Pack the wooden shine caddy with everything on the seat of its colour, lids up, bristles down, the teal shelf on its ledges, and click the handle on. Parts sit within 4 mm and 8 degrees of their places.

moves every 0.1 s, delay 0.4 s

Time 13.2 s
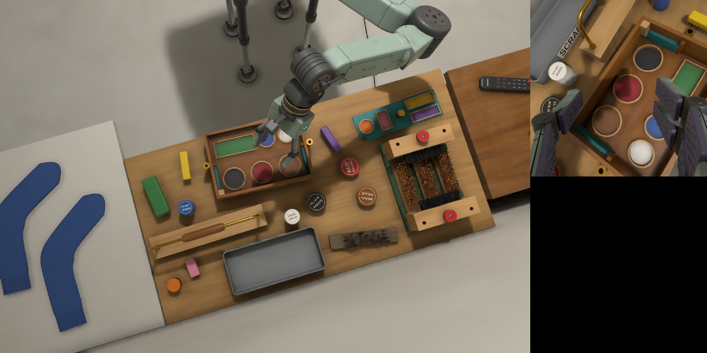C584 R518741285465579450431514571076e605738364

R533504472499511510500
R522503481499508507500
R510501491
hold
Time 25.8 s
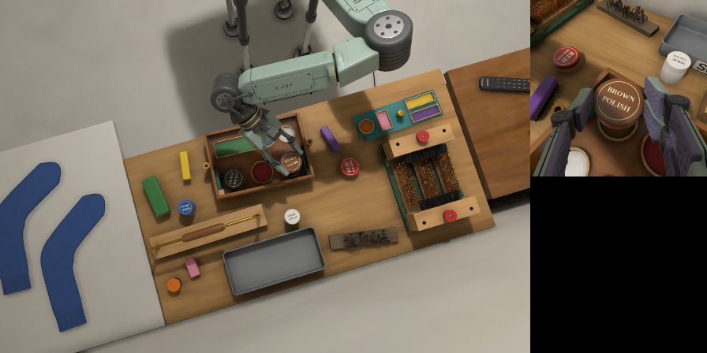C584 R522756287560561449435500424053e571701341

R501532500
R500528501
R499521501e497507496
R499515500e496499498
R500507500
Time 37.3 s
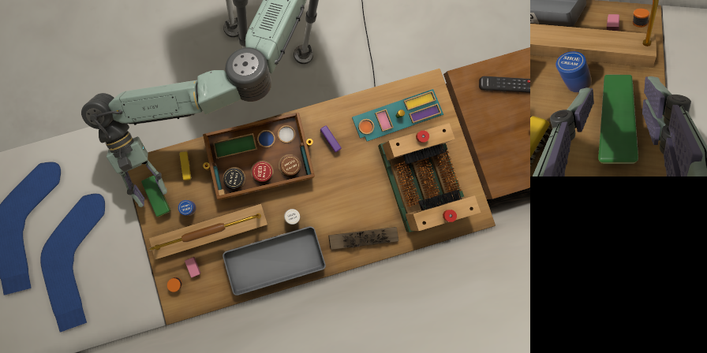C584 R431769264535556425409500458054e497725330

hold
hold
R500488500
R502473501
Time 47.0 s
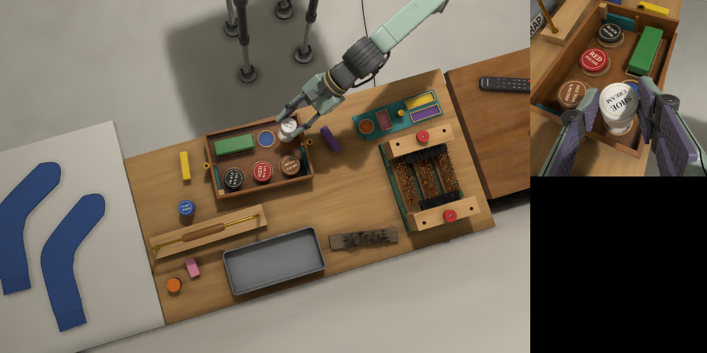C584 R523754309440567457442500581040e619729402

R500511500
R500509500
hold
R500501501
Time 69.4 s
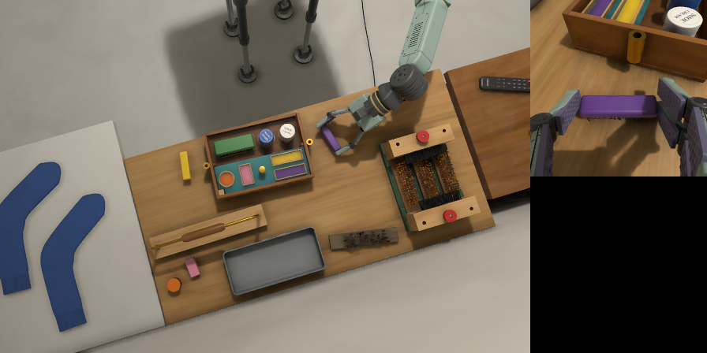C584 R554774305434562458447500585079e618752416

R489458491500488500500
R482470485500478500500
R478486483500473501500
R478496482499473501500
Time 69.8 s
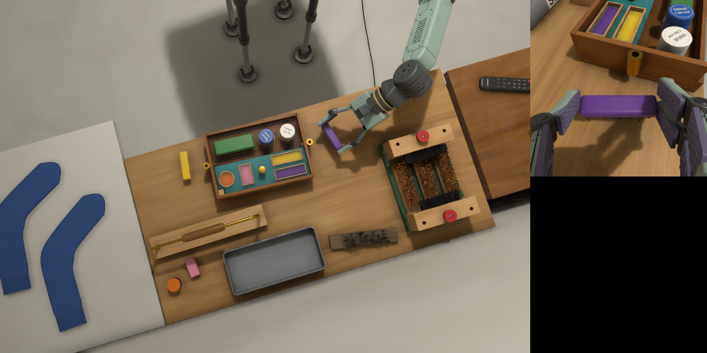C584 R554762304434562458446501584079e619744414

R478501483499474501500
R479502485500476500500e487445480
R480502487500478500500e491478467
R478502483500475500500e494503448
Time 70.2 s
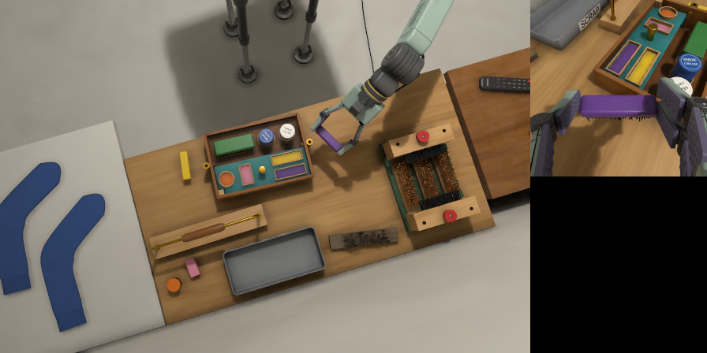C584 R548751299447563443427500568079e620728414

R476501480499470500500e487501431
R474501479499468500500e472487421
R474500480499468500500e463491417
R479500484499474500500e462501429
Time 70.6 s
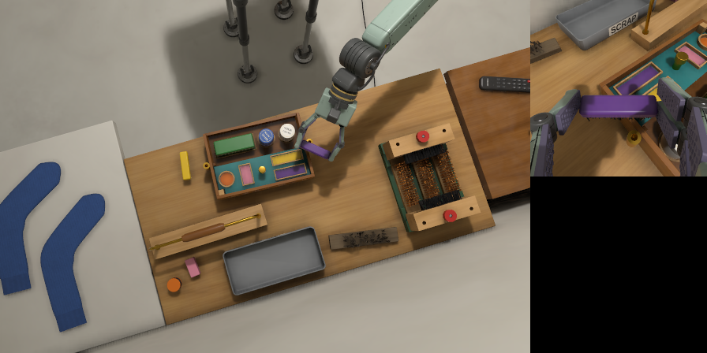C584 R539752292471563428407500538079e615708405

R485501489500482500500e470501452
R491501494500489500500
hold
hold
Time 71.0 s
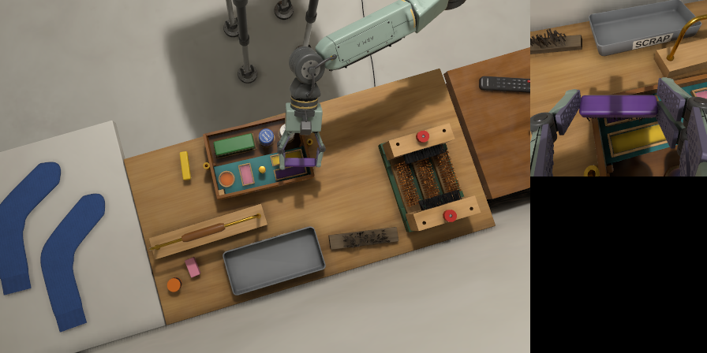C584 R527752283508562422400500490079e602707367

R501500500
R500500500
R500502500
R500511500
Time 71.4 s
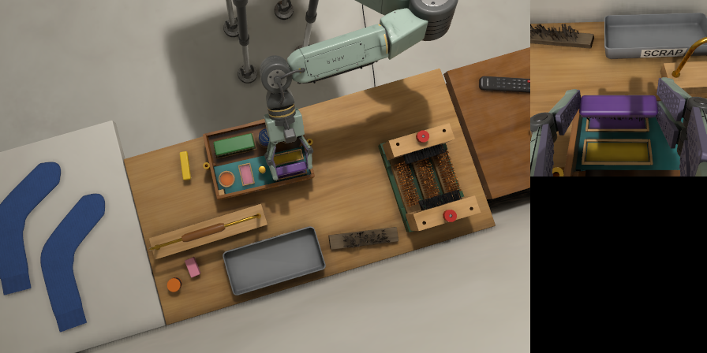C584 R524752281518562423403500477079e596706360

R500519499
R500520499
R500517500
R500513501500501500500
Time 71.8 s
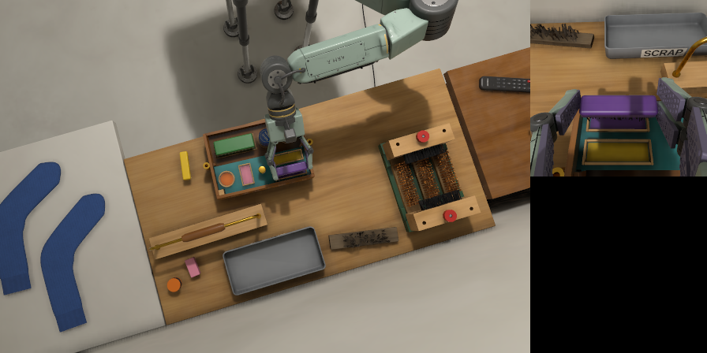C584 R524753281518562423403500477079e597706360

R500510500
R500505500
R500502500
hold
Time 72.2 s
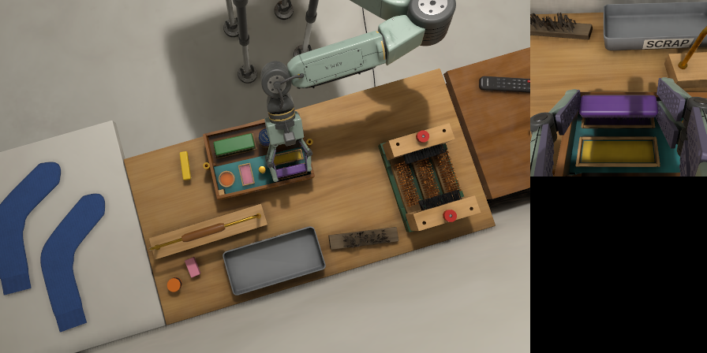C584 R524760280518562423403500477079e597710359

hold
R500501500500500500510
R500501500500500500509
hold
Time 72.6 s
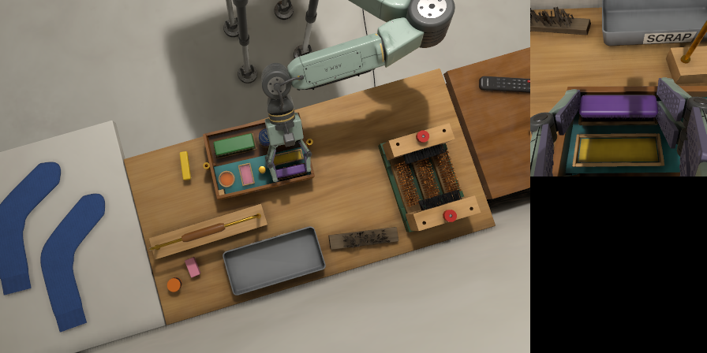C584 R524763280518561423402500478079e597712358

hold
R500497500
R500488500
R497479500500500500462
R484475502
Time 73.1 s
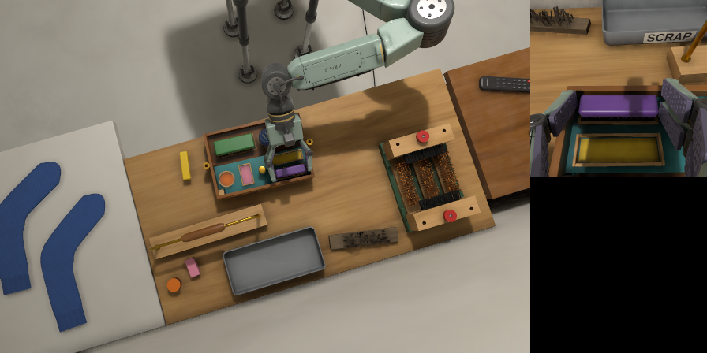C584 R524763280518561423402500478088e597712358

R469477504e478483483
R454487506499501500500
R445498507
R440503507499502500500
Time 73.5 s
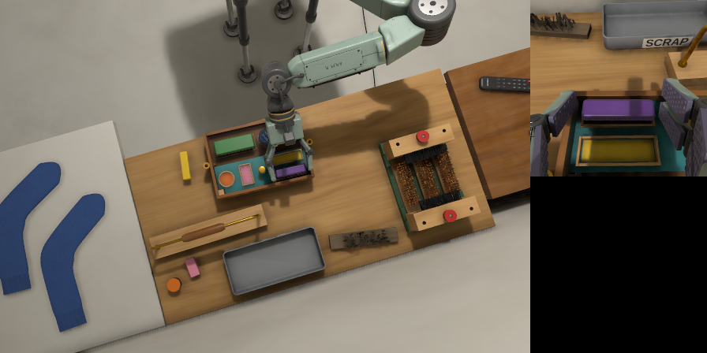C584 R523757281518561423402500478082e595708358

R440504507
R442503508499501499500
R441503508499502499500
R440504508499502500500
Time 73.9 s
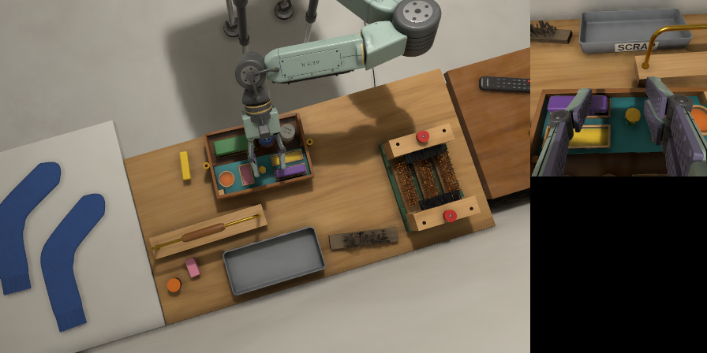C584 R503753283517561422402500479050e578704344

R441504508499502500500
R443503508
R449503507499502500500
R462502505
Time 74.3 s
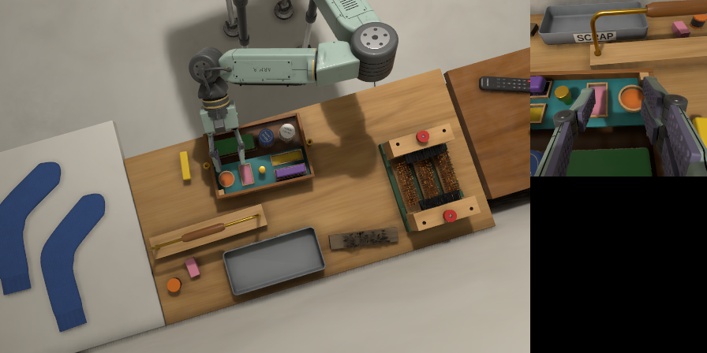C584 R478754286515559421402501481050e555705332

R476501503
R489500501
R496500501
hold
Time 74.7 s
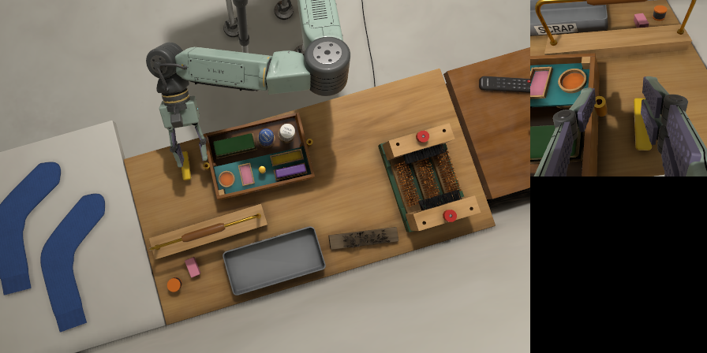C584 R455756289514558420401501483050e534707328

hold
R500512497500501501486
R500524494500502501500
R501534491
R501535491
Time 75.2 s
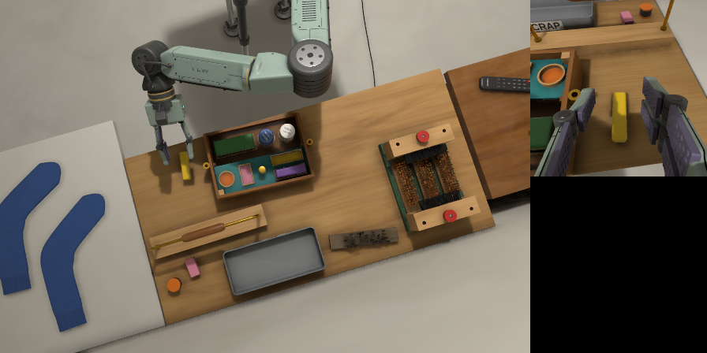C584 R451756290514558420401501484050e531707328

R501529493
R501519495500500500476
R501509498
R500503500
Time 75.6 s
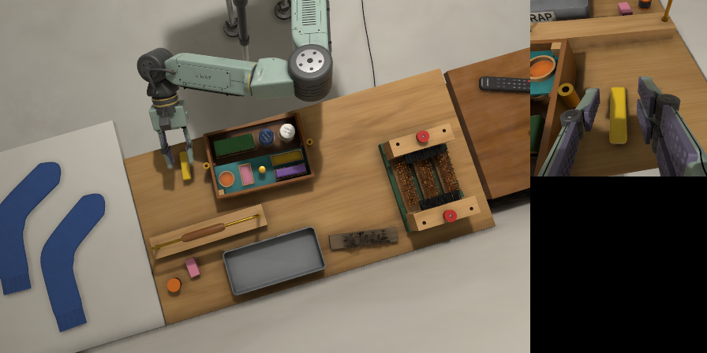C584 R451764287512558420401500485037e531711326

hold
hold
R500489500e501491502
R500476500e503483504
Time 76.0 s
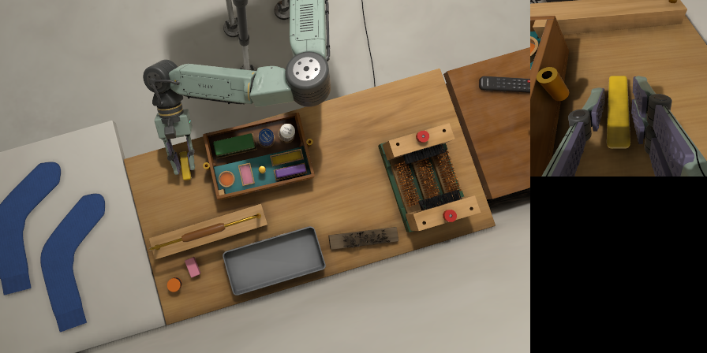C584 R451773285512558420401500485022e531716325

R503460500
R509452500500502500500
R521458500500512500500
R534471501500523500500e577493516
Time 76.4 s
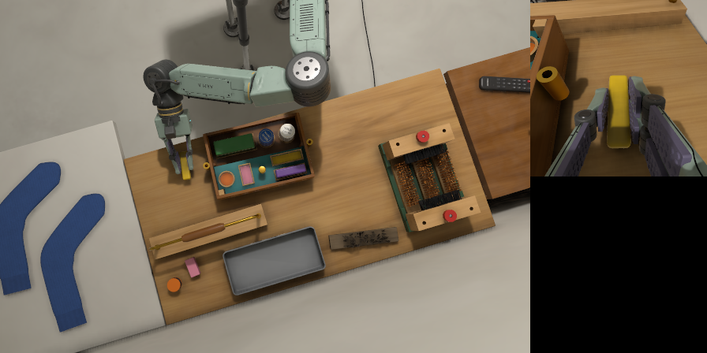C584 R451770285512558420401500485021e531713326

R546486501500529500500e599517522
R552496501500531500500
R554501502500533500500
R554502504500533500500
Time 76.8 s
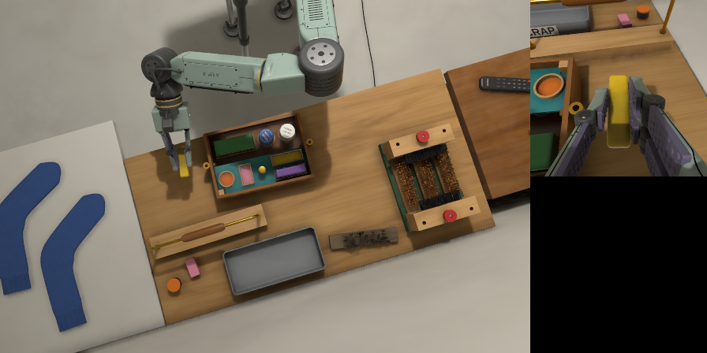C584 R457753286503559419400500497021e550705331

R550501504500530500500
R544501503500527500500
R540501502501525500500
R540500501500523501500
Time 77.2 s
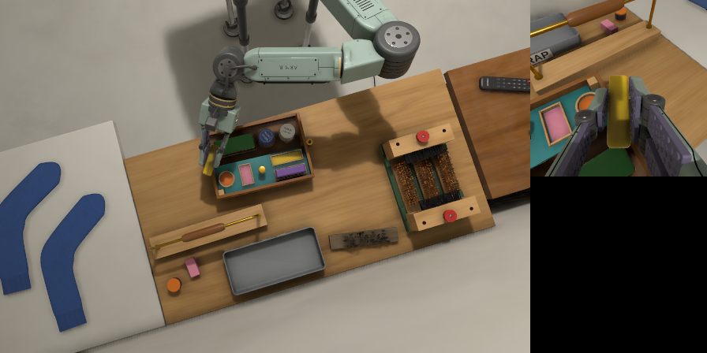C584 R478751286467559426409501541021e592716351

R539500500500522501500e519539527
R539501501500523500500e512560515
R544502503501527500500e503561505
R544502504500527500500
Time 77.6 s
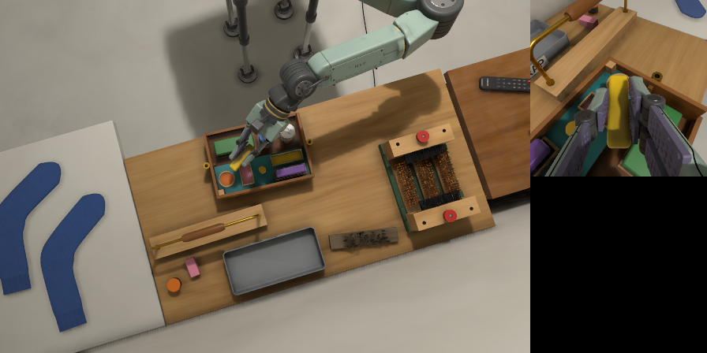C584 R495752288444559442428501569021e607719369

R536502504500523500500
R523502503500515499500
R509502501501507499500
hold
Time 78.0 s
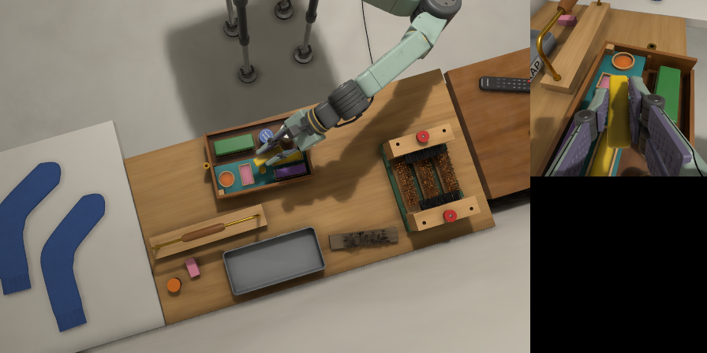C584 R515751289426558467460500591021e612744378

hold
R500501500
hold
hold
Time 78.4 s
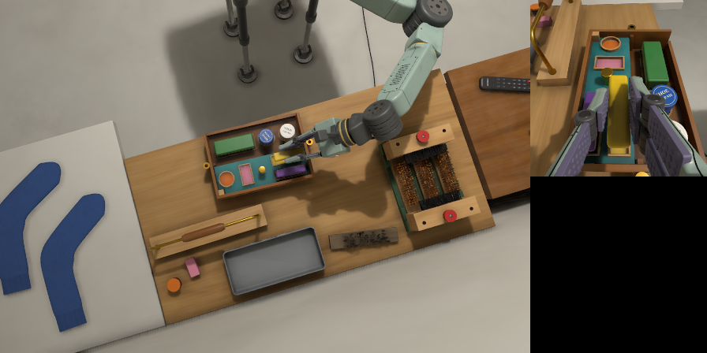C584 R523751290421558481477501597021e611747377

R500507500
R499516501
R499520501
R500518500
R500515500
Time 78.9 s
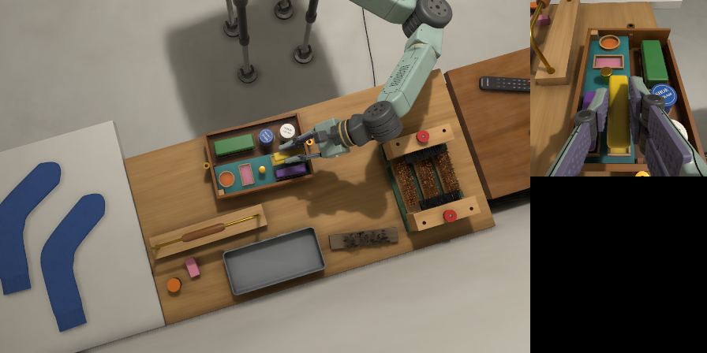C584 R523752290421559481477500597021e611747377

R500512500
R500507500
hold
R500500500
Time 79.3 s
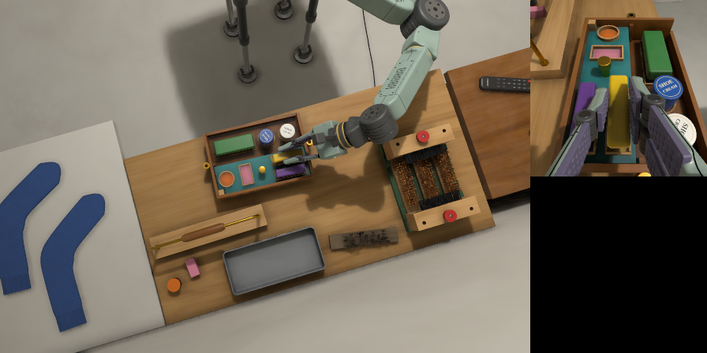C584 R523759290421558481477500597021e611752378

hold
R500500500500500500510
R500500500500500500506
hold
hold
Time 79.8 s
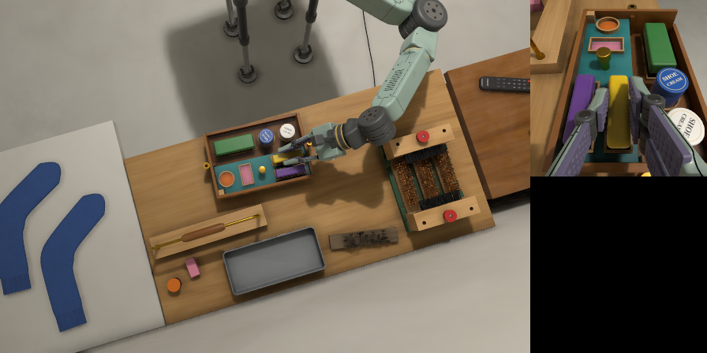C584 R523762290421559481477500597021e611752378

hold
R500492500
R500481500500500500540
R498465499500500500540
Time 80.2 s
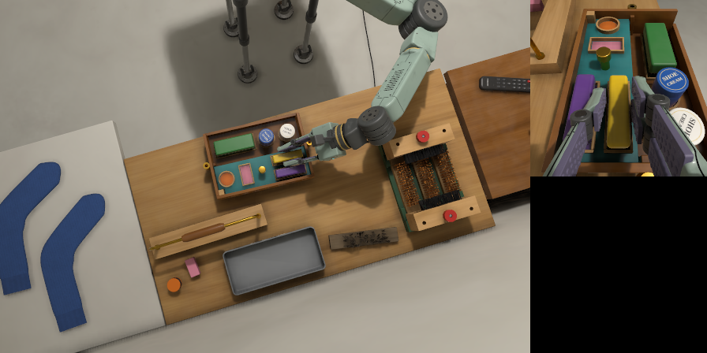C584 R523762290421559481477500597027e611752378

R495452498500500500540
R483453492500500499538
R468464484500499499500
R454480477500497499500
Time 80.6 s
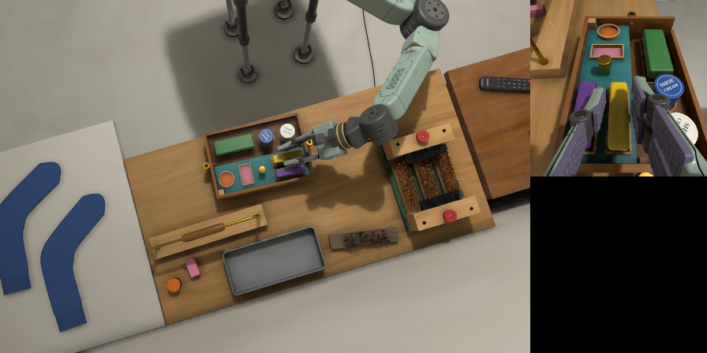C584 R523754290421559481477500597032e611748377

R448493474500496499500
R446500474500497499500
R446502473500497499500
R445502472500496499500
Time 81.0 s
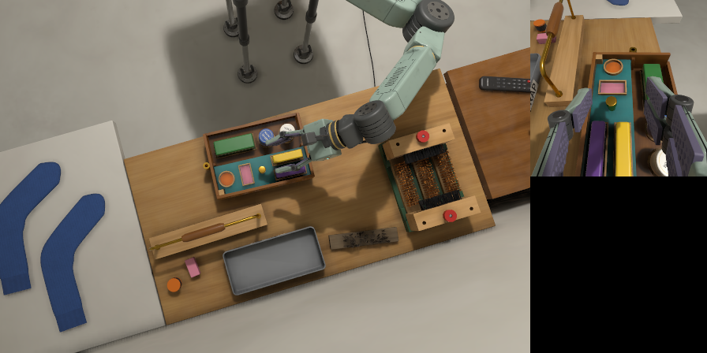C584 R511739284423560480475500597066e606735365

R444501472500496499500
R446501473500496499500
R445502473500496499500
R445503472500496499500
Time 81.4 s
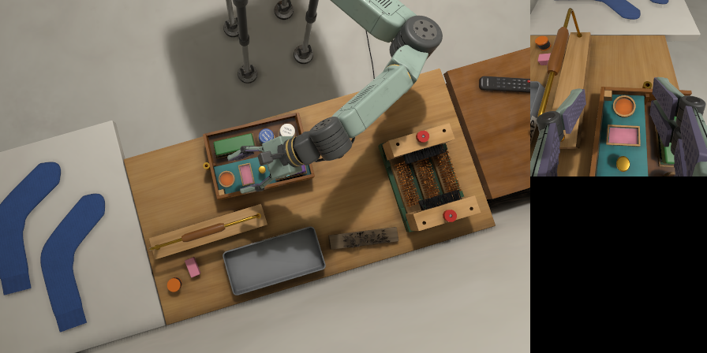C584 R487739272425562477471500596070e593728349

R446502472500496499500
R447502473500496499500
R450502475499496499500
R459502479499497499500
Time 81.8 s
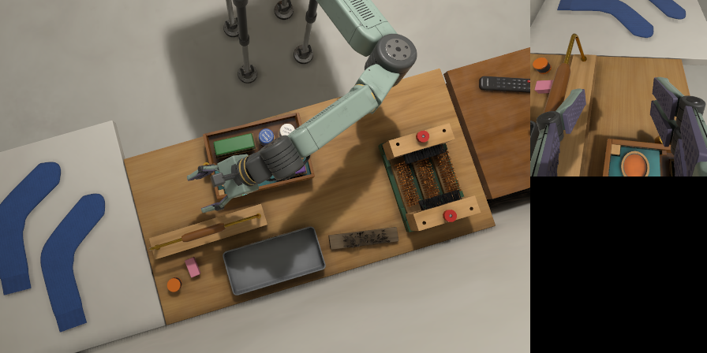C584 R467739262427563475467499595070e579723339

R471502485
R485502491
hold
R500501498500499500500
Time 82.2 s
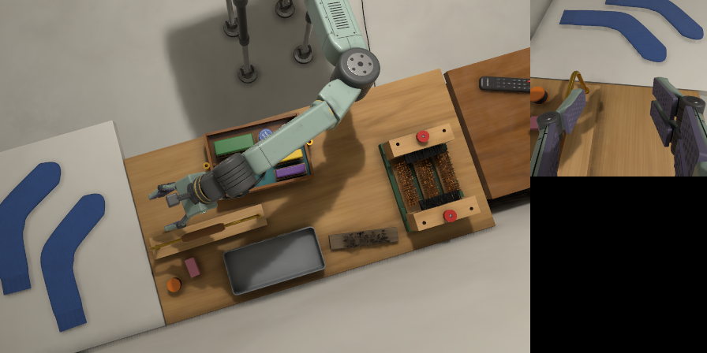C584 R443739251429564472463500593070e552719328

hold
hold
B505501500
B517505500
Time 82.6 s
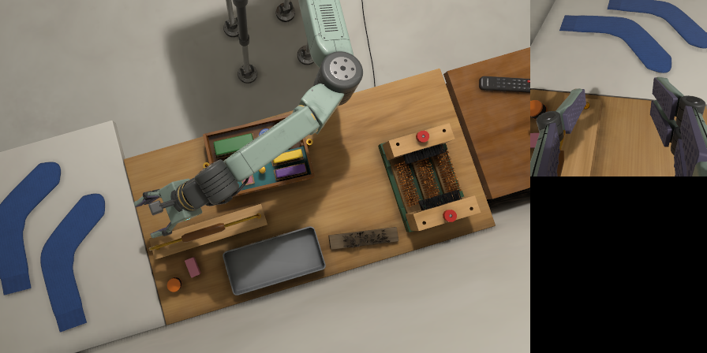C584 R440740248429565471462500592070e548719326

B533509500
B545512501
B553514501
B556515501
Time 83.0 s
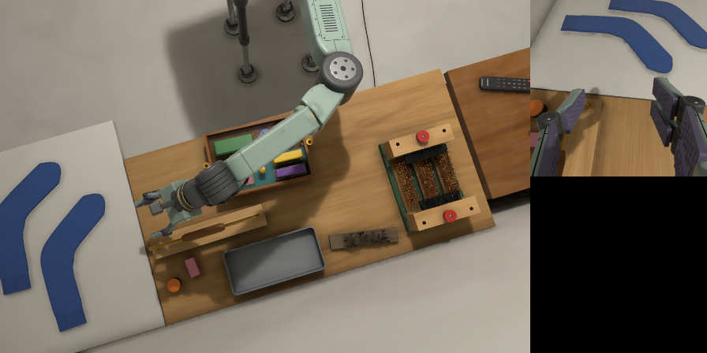C584 R440739248429565471462500592070e548719326

B553514500
B544512500
B531508500
B517504500
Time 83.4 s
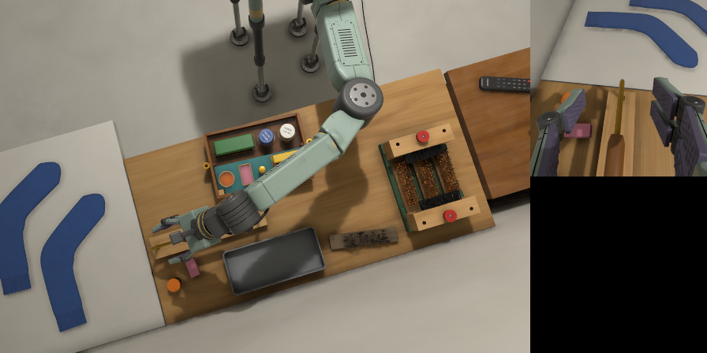C584 R452740231430565471461500592070e558719312

hold
hold
hold
hold
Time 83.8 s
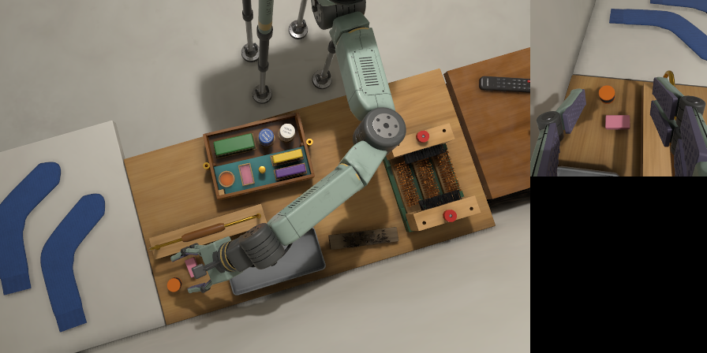C584 R463740216429564471462500592070e570719295

hold
hold
R500501500500500499490
R500510500501500497500
